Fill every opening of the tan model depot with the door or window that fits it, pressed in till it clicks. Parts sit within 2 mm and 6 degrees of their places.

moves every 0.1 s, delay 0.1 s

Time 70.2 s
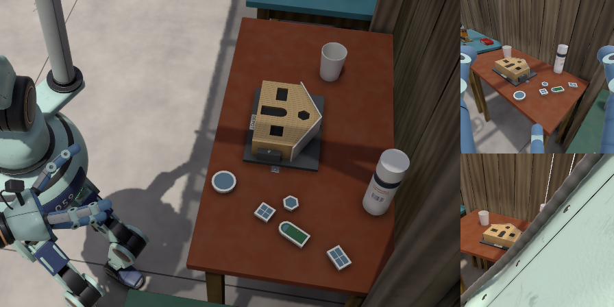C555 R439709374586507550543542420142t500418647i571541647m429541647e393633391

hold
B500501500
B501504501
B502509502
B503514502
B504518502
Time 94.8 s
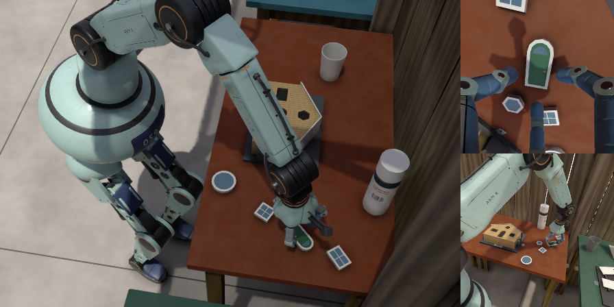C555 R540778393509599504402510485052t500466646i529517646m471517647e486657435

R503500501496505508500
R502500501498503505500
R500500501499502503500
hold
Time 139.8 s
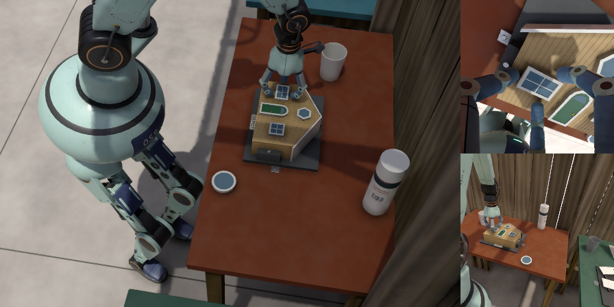C555 R536769490500600500482500402050t500468647i529517647m472517647e482638479

R500504500t500507500i494497500m505497500
R500502500t500505498i493496498m506496498
R500501500t500511496i486492494m514492494
Rt500516494i481489491m520488491
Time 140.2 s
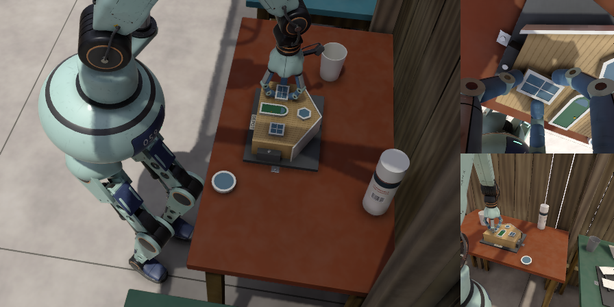C555 R536770490500600500482500402038t500473646i523513646m477513646e483639479

R500499500t500515494i481489491m519489491
R500497500i482490492
Rt500514494
Rm518491492
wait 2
Rt500507497i491495496m509495496
R500499499t500499500i499500500m500500499
Rt500498500i502501500m498501500
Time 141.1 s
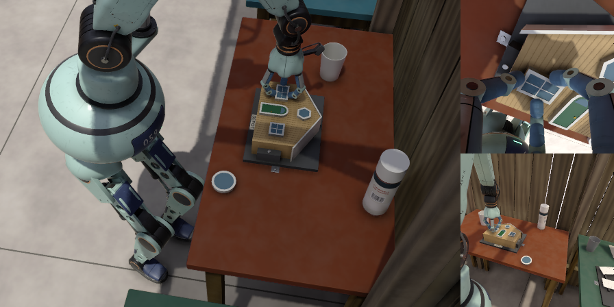C555 R536770490500600500482500402037t500473646i523512646m477513646e483639479

R500498500t500497500i503502500m497502500
R500495500
R500493500t500500499i501501500m500501500
R500487500t500497500i503502500m498502500
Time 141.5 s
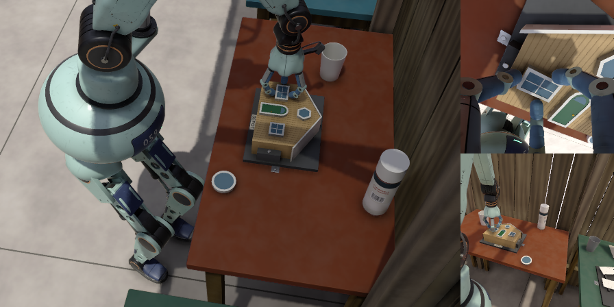C555 R536768490500600500482500402043t500471646i525514646m474514646e482638479

R499481500t500493501i506504501m495504501
R499473500500500498500t500492501i507505501m493504501
R499467500501500497500t500494501
R499463500502500494500t500490500i509506500m491505500
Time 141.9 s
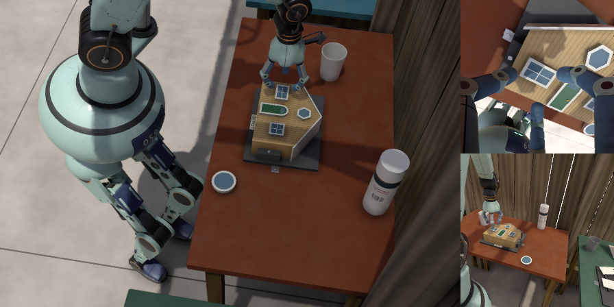C555 R536757490503600501482502402057t500464647i531518647m469518647e473633478

R499462500502500490500t500495500i505503500m495503500
R498462500503500487500t500485500i513507500m487508500
R498462500503500486500t500495500i504502500m496503500
R498462499503500486500t500486500i513507500m487508500
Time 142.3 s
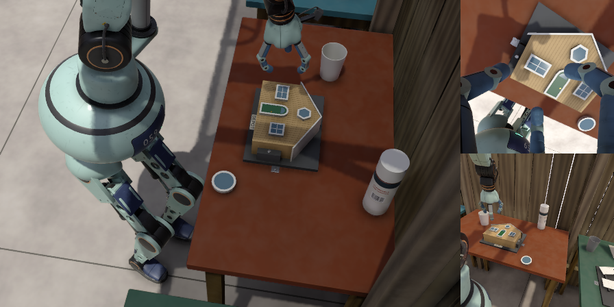C555 R536740490521598505483509402081t500451647i541524647m459524647e454626476

R499462500503500486500t500496500i505503500m495503500
R499462500503500486500t500485500i514508500m486508500
R498462500504500485500t500495500i505503500m495503500
R498464500504500485500t500485500i513508500m487507500
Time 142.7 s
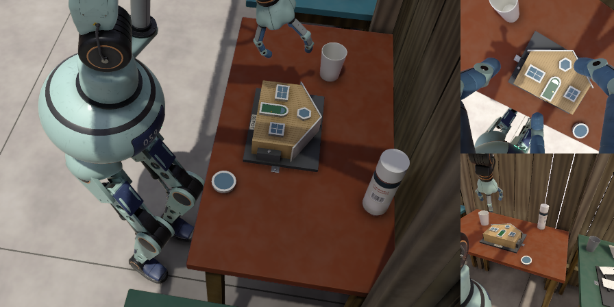C555 R536722490542590510486517403105t500440647i552530647m448530647e434623474

R499466500503500486500t500495500i504502499m496502499
R499472500503500487500t500485499i513507499m487507499
R500478500502500489500t500494500i503502499m497502499
R500486500501500492500t500486500i512507500m488507500
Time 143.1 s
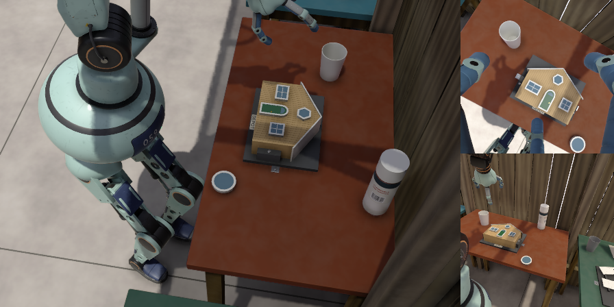C555 R536709490559580513490524403129t500427647i562536647m438536647e420623473

R500492500501500495500t500493501i509505500m491505500
R500496500t500493500
hold
Rt500499499
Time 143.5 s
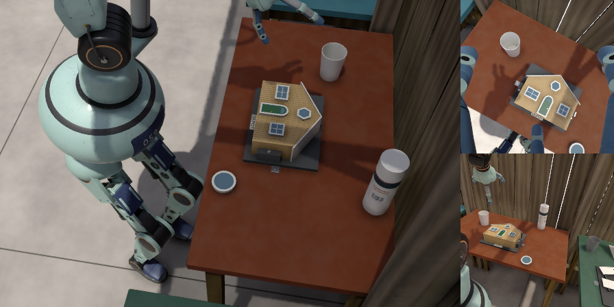C555 R536707490563577514491525404142t500418647i571541647m429541647e417624473

hold
hold
hold
hold
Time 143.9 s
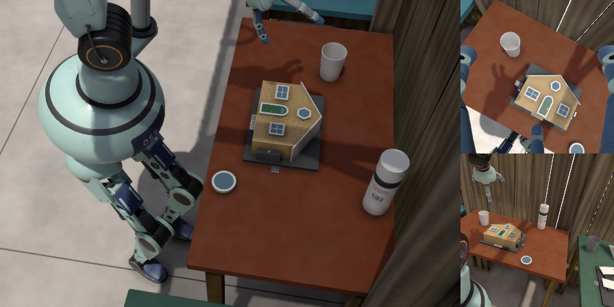C555 R536707490563577514491525404142t500418646i571541647m429541647e417623473

hold
hold
hold
hold
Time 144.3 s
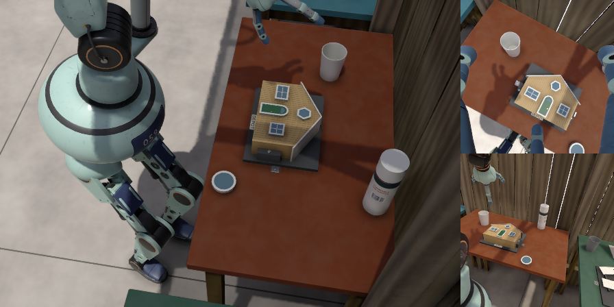C555 R536707490563577514491525404142t500418646i571541647m429541647e417623473

done
